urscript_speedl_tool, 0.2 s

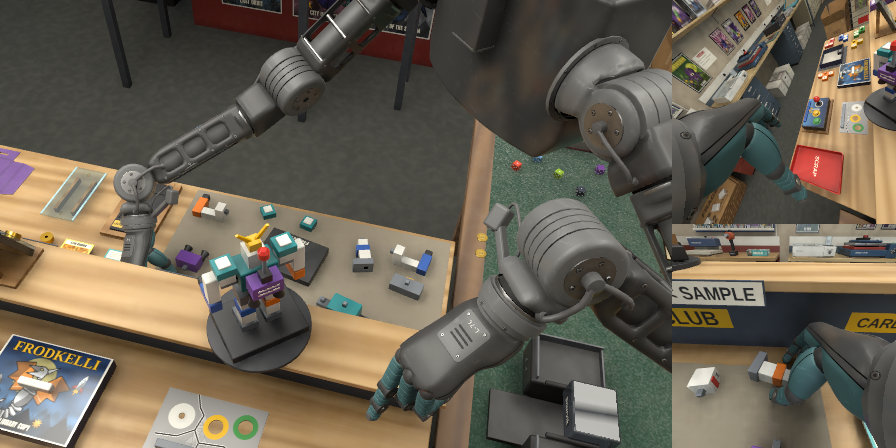R -272 958 641, 48 85 -23, -45 1 -89, 31, tips 15 15 124, 16 78 125, 6 43 74, -10 40 66. L 123 581 283, 0 100 0, 89 0 46, 72, tips 15 12 123, 15 -105 124, 6 -43 75, -10 -40 67. Base. Camera 979, 4 75 66, 100 -6 0

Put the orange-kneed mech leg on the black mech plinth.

speedl(in_tool([-0.001, 0.000, 0.020, 0.00, 0.00, 0.00]), a=5) # right
rq_move(174) # right
set_thumb([0.000, 0.000, 0.000]) # right
set_index([0.000, 0.000, 0.000]) # right
set_middle([0.000, 0.000, 0.000]) # right
set_ring([0.000, 0.000, 0.000]) # right
speedl(in_tool([0.000, 0.000, 0.000, 0.00, 0.00, 0.00]), a=5) # left
rq_move(64) # left
set_thumb([0.000, 0.000, 0.000]) # left
set_index([0.000, 0.000, 0.000]) # left
set_middle([0.000, 0.000, 0.000]) # left
set_ring([0.000, 0.000, 0.000]) # left
set_base([0.000, 0.000, 0.00])
